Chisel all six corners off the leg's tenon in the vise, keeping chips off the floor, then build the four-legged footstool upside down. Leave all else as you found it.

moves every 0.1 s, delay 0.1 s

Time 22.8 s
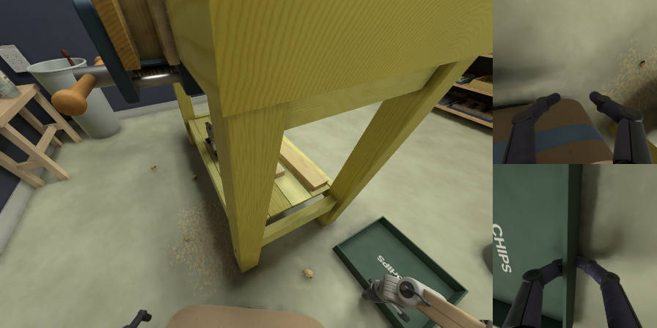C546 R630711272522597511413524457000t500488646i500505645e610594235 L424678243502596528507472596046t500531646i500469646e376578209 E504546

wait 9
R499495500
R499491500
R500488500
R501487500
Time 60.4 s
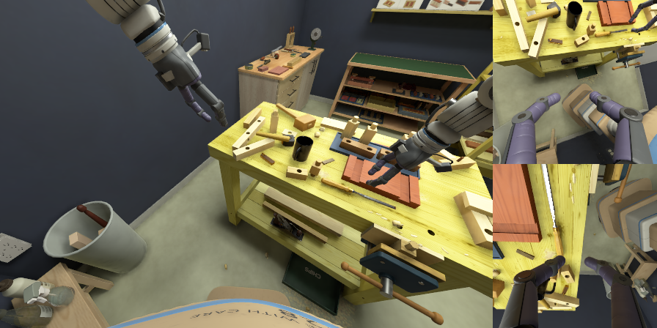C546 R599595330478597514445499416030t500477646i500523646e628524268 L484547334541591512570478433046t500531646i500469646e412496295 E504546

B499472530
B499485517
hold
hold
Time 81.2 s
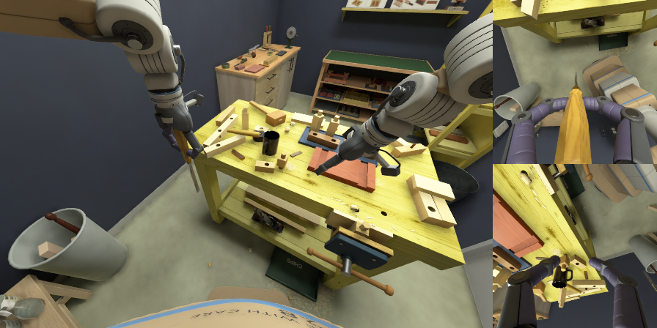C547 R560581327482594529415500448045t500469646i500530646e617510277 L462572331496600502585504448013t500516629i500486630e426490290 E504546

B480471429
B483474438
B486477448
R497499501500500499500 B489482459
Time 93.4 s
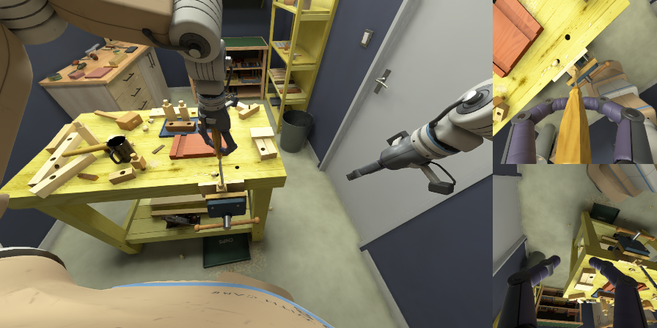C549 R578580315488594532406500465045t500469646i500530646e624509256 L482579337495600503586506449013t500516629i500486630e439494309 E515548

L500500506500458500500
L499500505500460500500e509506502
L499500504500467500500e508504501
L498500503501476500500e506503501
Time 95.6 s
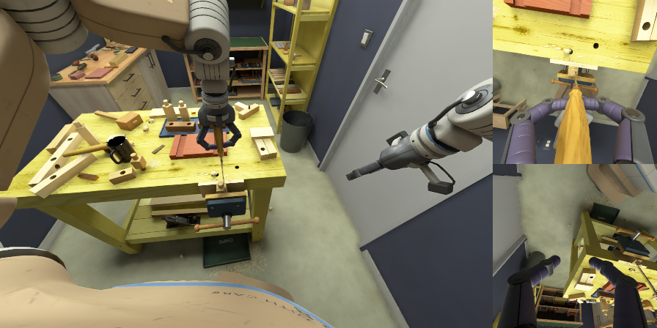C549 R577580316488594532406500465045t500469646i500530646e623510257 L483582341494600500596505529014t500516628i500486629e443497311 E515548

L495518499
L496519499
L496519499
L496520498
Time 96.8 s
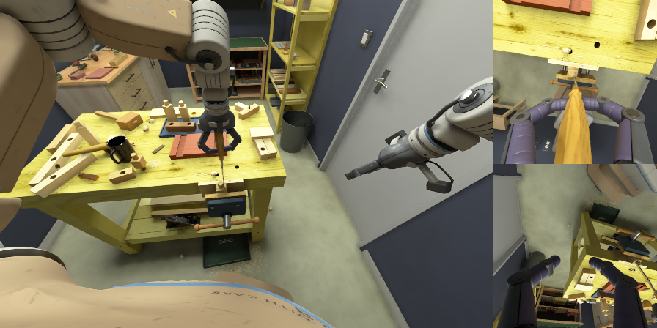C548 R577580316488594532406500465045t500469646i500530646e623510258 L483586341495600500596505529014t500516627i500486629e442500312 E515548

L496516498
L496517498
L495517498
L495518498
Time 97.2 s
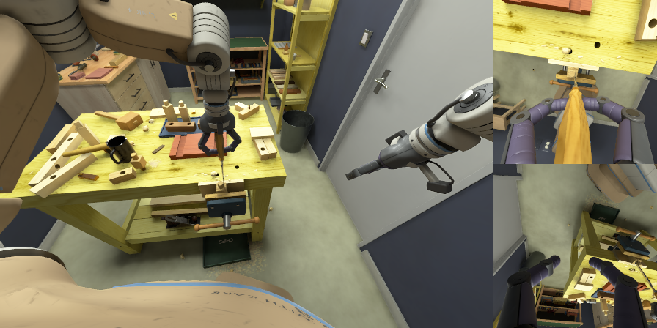C548 R577580316488594532406500465045t500469646i500530646e623509257 L483587341495600500596505529014t500516627i500486629e442500313 E515548

hold
L496514498
L497507498
L497498499
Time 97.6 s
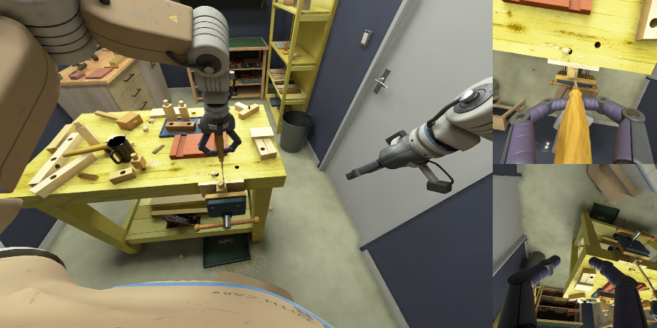C548 R577580316488594532406500465045t500469646i500530646e623510257 L483588341495600499596505529014t500516628i500486629e442501313 E515548

L498485499
L500474500500498500500
L499476501500485500500
L497486503500471500500e507495497
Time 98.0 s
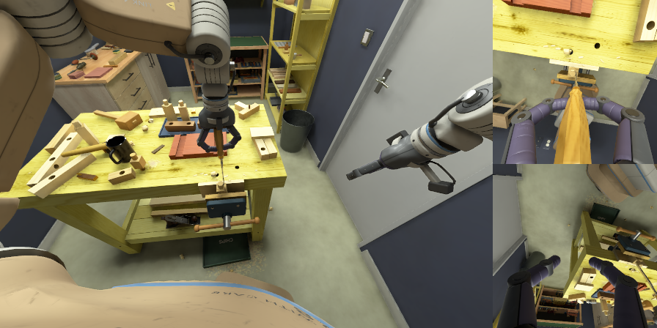C549 R578580315488594532406500465045t500469646i500530646e624509256 L483582341494600499595506530013t500516629i500486630e443497310 E515548

L495494505500462500500e505500500
L494498505500459500500e502503502
L493501504500459500500e499505503
L492500503500460500500e496506504
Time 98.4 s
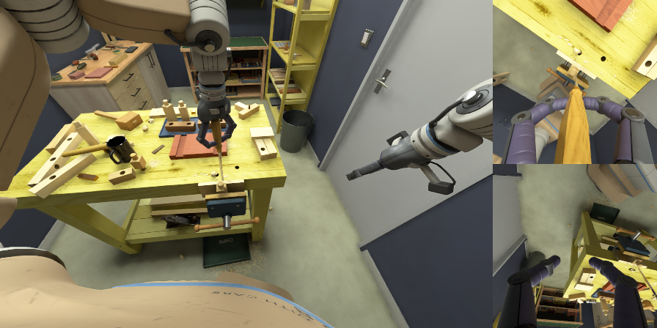C549 R578580315488594532406500465045t500469646i500530646e624509256 L481579343496600496569506572013t500516629i500486630e443497310 E515548

L493500501500466500500e496504503
L495500500500476500500e498501501
L497500500500488500500
L499499499500496500500
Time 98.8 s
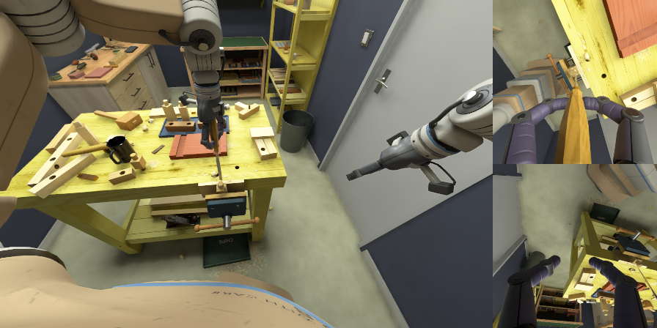C549 R578580315488594532406500465045t500469646i500530646e624509256 L479580344498600494527506596013t500516629i500486630e441498310 E515548

hold
hold
L500500498
L501502497
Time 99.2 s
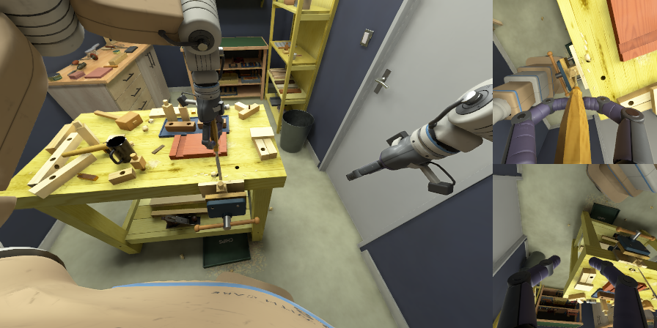C549 R578580315488594532406500465045t500469646i500530646e624509256 L479580345498600494523506597013t500516629i500486630e441498310 E515548

hold
L500501498
L499501499
L499502499
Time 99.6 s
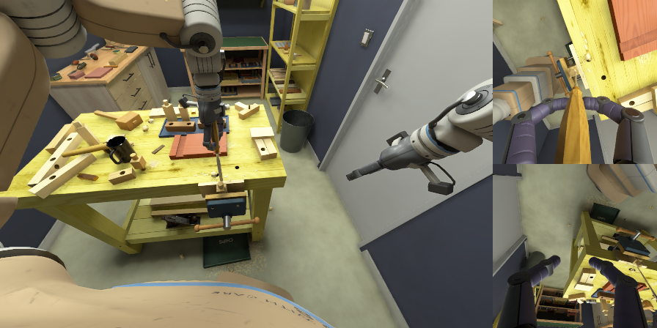C549 R578580315488594532406500465045t500469646i500530646e624509256 L480581344498600494523506597013t500516629i500486630e441498311 E515548

hold
L499501498
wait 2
L498505497
L498508495
L497511495
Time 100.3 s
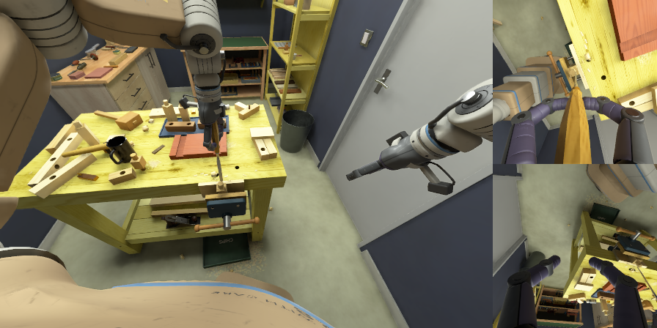C549 R578580315488594532406500465045t500469646i500530646e624509256 L480582344499600494523506597013t500516628i500486630e441499311 E515548

L497514496
L497516497
L497518497
L496519498
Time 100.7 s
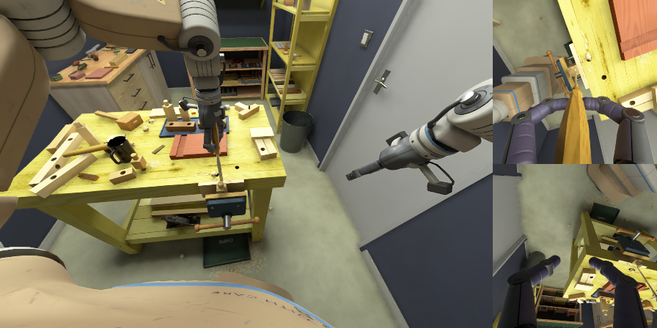C548 R578580316488594532406500465045t500469646i500530646e624510257 L480582344499600495523505597014t500516628i500486629e440499312 E515548

L496519498
L496520498
L496520497
L496521497
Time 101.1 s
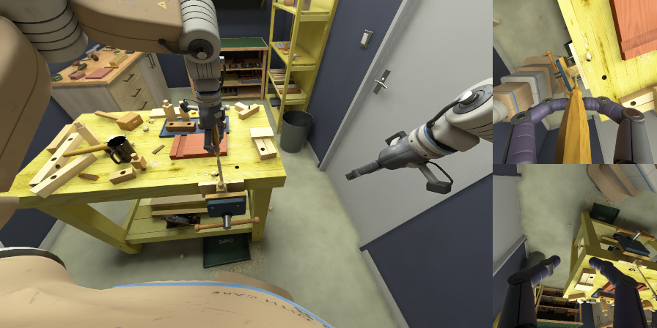C548 R577580316488594532406500465045t500469646i500530646e623510258 L480584345499600495523505597014t500516628i500486629e439500313 E515548

L496521497
L496522497
L496522497
hold
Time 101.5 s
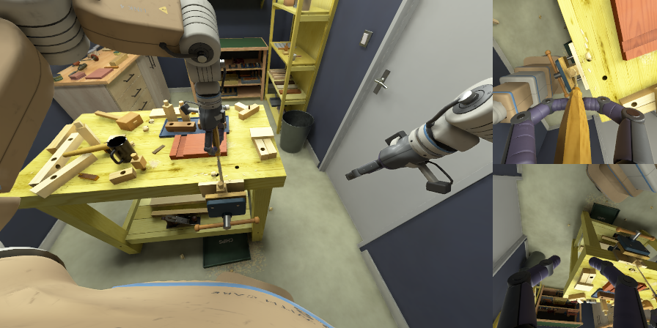C548 R577580316488594532406500465045t500469646i500530646e623510258 L480585345499600495523505597014t500516627i500486629e439501314 E515548

hold
hold
hold
L496517497
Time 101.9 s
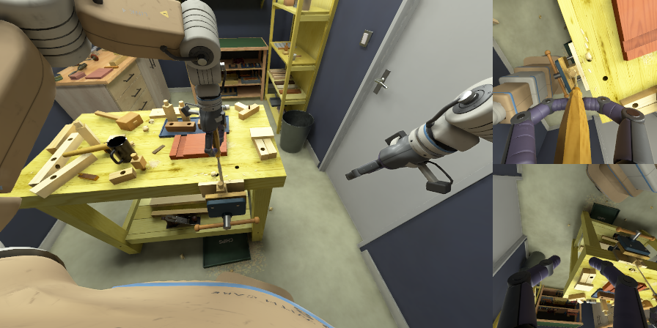C548 R577580316488594532406500465045t500469646i500530646e623510258 L480587344499600495523505597014t500516628i500486629e439502314 E515548

L496518497
L496519497
L496519497
hold
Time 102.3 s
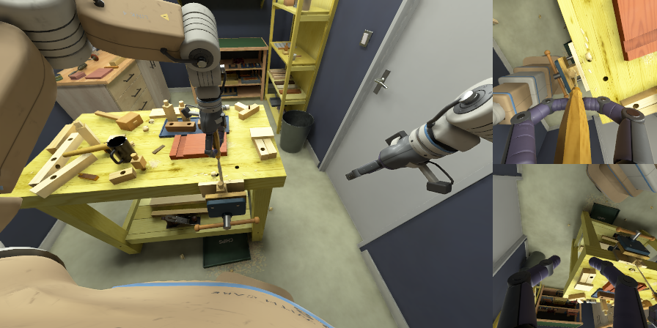C548 R577580316488594532406500465045t500469646i500530646e623510257 L480588344499600495523505597014t500516628i500486629e439502314 E515548

L496516498
L497508498
L497499498
L498486500
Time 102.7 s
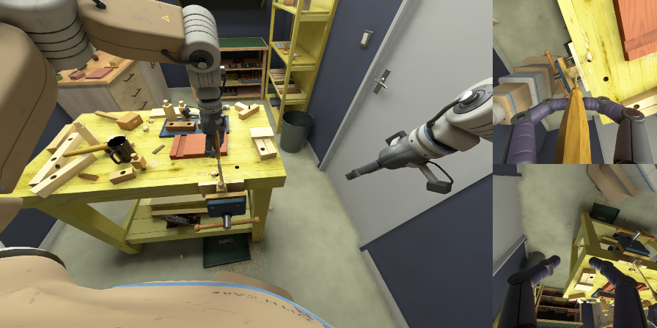C549 R577580316488594532406500465045t500469646i500530646e623510257 L480588344499600495523505597014t500516628i500486629e439503314 E515548

L498475500499497500500
L497476499500485500500
L494486499500472500500e499494497
L492493500500463500500e494498499
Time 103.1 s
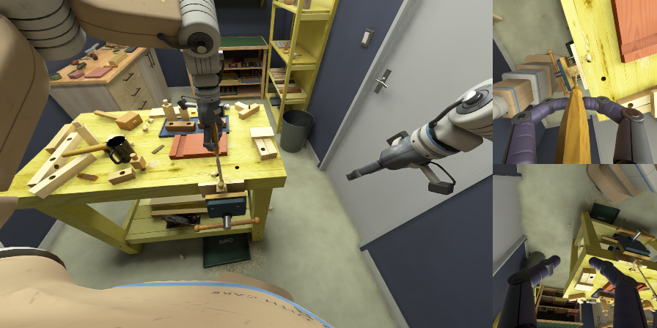C549 R577580315488594532406500465045t500469646i500530646e624509256 L479581344499600494514506599013t500516629i500486630e439499311 E515548

L491498499499459500500e490501501
L491500498499458500500e487503502
L492501496500459500500e486504502
L493501496500467500500e488505502
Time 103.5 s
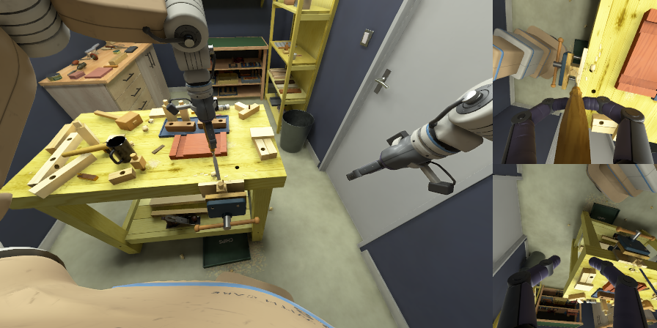C549 R578580315488594532406500465045t500469646i500530646e624509256 L476580344503600494458507590013t500516629i500486630e434498311 E515548

L495500496500476500500e494500500
L497499497500486500500e499498499
hold
hold
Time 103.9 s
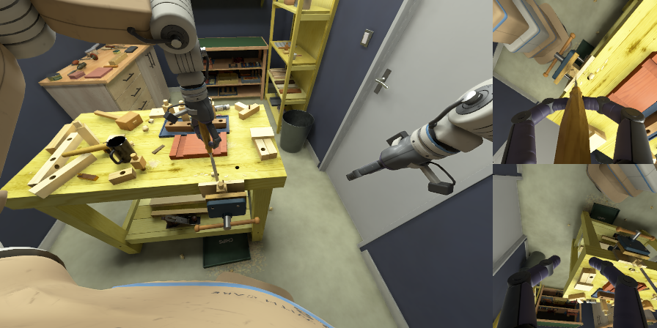C549 R578580315488594532406500465045t500469646i500530646e624509256 L474580344505600496428507569013t500516629i500486630e430498311 E515548

hold
L501500499
L503501498
L503501498
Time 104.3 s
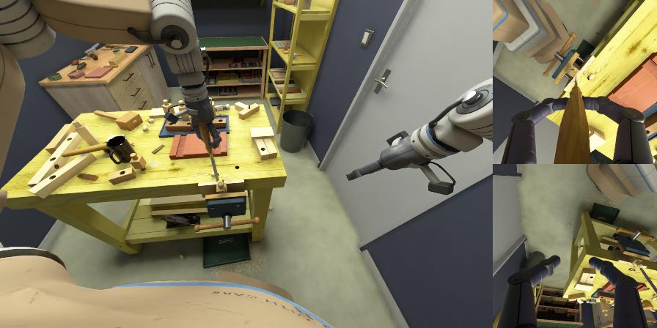C549 R578580315488594532406500465045t500469646i500530646e624509256 L475580344505600495427507568013t500516629i500486630e430498311 E515548

L501501498
L499501499
L499502499
hold
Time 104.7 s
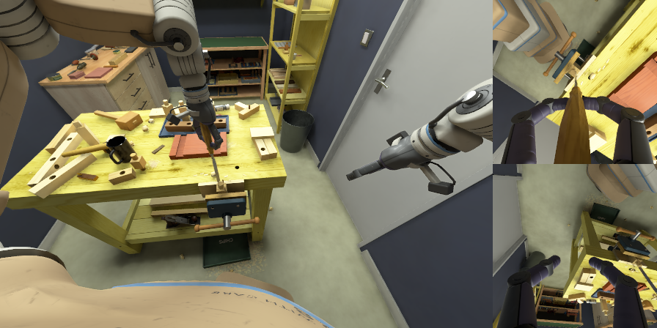C549 R578580315488594532406500465045t500469646i500530646e624509256 L475581344505600495428507569013t500516629i500486630e431499311 E515548

hold
L498498498
L498496498
hold
L499498498
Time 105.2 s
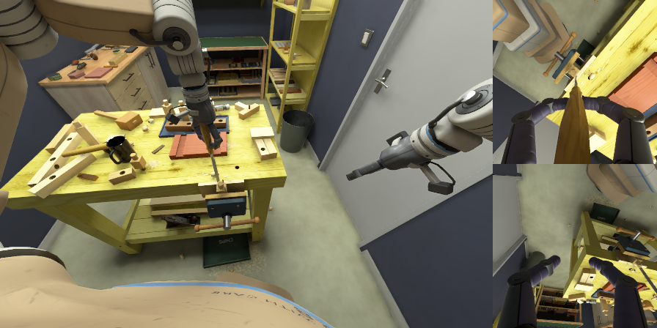C549 R578580315488594532406500465045t500469646i500530646e624509256 L475581344505600495428507569013t500516629i500486630e430499311 E515548

L499499498
L499500498
L499501499
L500502499
hold
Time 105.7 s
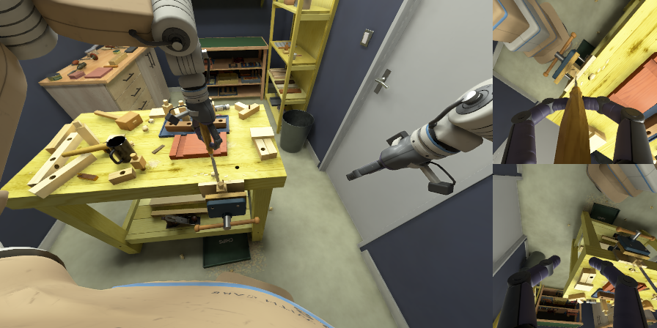C549 R578580315488594532406500465045t500469646i500530646e624509256 L475581343505600495428507569013t500516629i500486630e430499311 E515548

hold
hold
L499504497
L499508496
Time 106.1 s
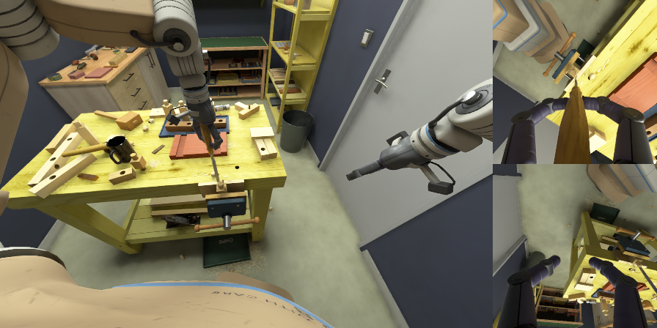C549 R578580315488594532406500465045t500469646i500530646e624509256 L475581344505600496427507569013t500516629i500486630e430499311 E515548

L499511495
L499515496
L499516497
L498518498
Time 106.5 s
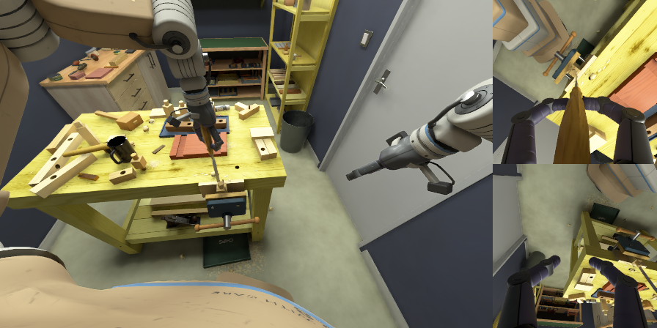C548 R578580316488594532406500465045t500469646i500530646e624510257 L475582343505600497427506569014t500517628i500486629e430500312 E515548

L498519498
L497519498
L497520498
L497521498
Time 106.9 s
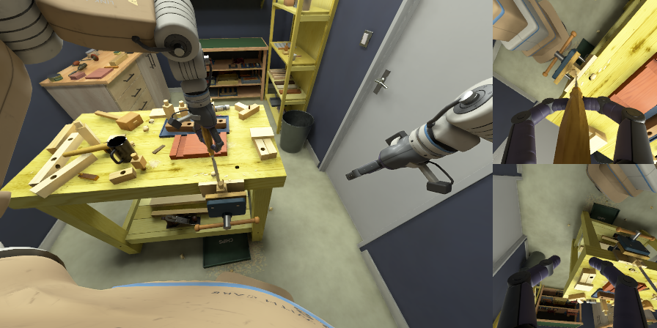C548 R578580316488594532406500465045t500469646i500530646e623510257 L475583344505600497427506569014t500517628i500486629e430500313 E515548

L497521498
L497521497
L497522497
L497522497
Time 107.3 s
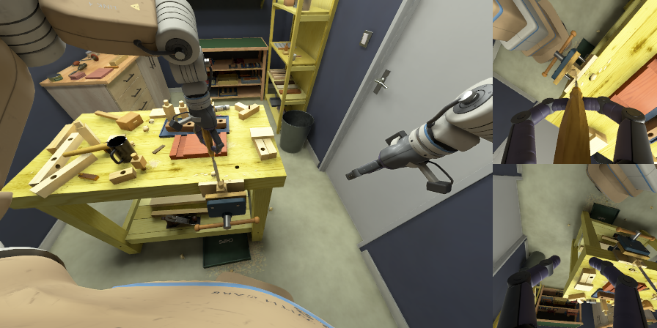C548 R578580316488594532406500465045t500469646i500530646e623510258 L475585344505600497427506568014t500517628i500486629e430501314 E515548

hold
hold
hold
hold
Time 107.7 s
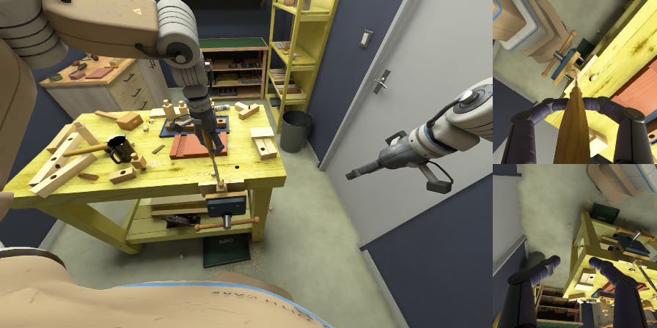C548 R578580316488594532406500465045t500469646i500530646e623510258 L475586344505600497427506569014t500517628i500486629e430502314 E515548

L497517497
L497518497
L497519497
L497519498
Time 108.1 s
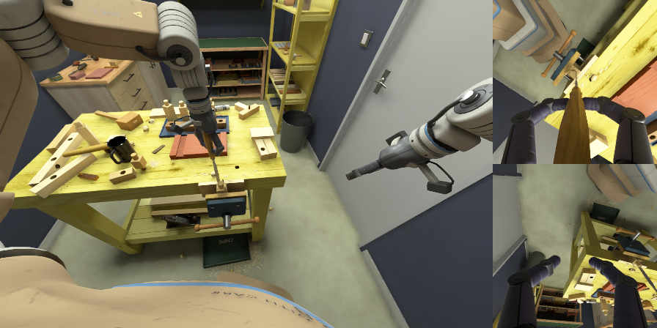C548 R578580316488594532406500465045t500469646i500530646e624510257 L475588344505600497427506569014t500517628i500486629e429503314 E515548

L497518498
L497515498
L497508498
L497499498
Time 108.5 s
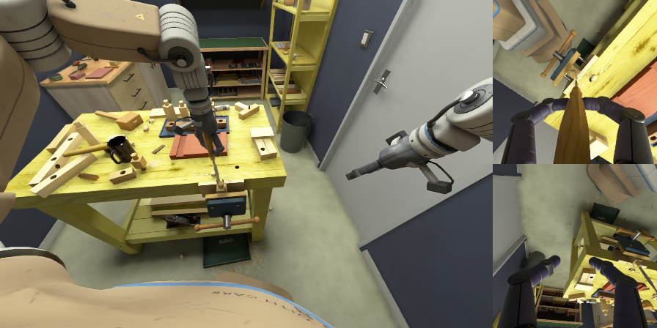C548 R578580316488594532406500465045t500469646i500530646e623510257 L475588344505600496427506569014t500516628i500486629e430503314 E515548

L497486499
L497475499500497499500
L497476497500485499500e498488494
L495485495500472500500e495494496
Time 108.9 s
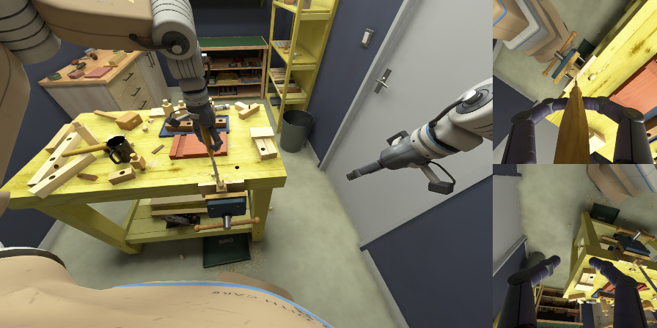C549 R578580315488594532406500465045t500469646i500530646e624509256 L475581343506600496424507565013t500516629i500486630e429500311 E515548

L495494494500464500500e493497497
L495498493499459500500e490500499
L496500492499458499500e490503501
L497501491500459500500e493500499
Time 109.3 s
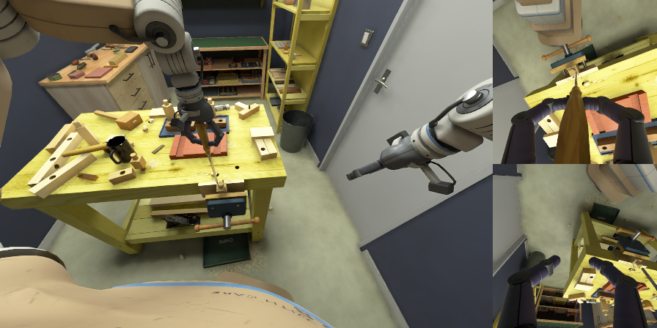C549 R578580315488594532406500465045t500469646i500530646e624509256 L473580341507600499402507517013t500516629i500486630e425498310 E515548

L498500492500466500500e497499498
L499499494500476500500e499501500
L500499496500487500500e500502501
Le502501501
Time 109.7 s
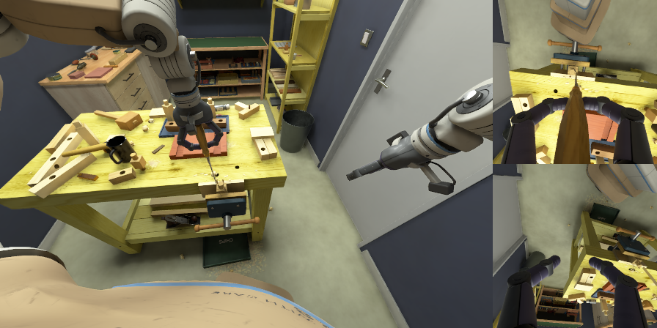C549 R578580315488594532406500465045t500469646i500530646e624509256 L472580339507600502404507473013t500516629i500486630e422498309 E515548

hold
hold
L501500499
L502501499
L502502499
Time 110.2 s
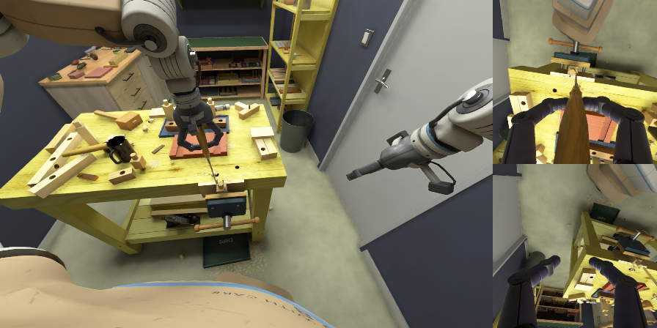C549 R578580315488594532406500465045t500469646i500530646e624509256 L473580339507600502404507472013t500516629i500486630e422498309 E515548

hold
L500501499
L499502499
hold
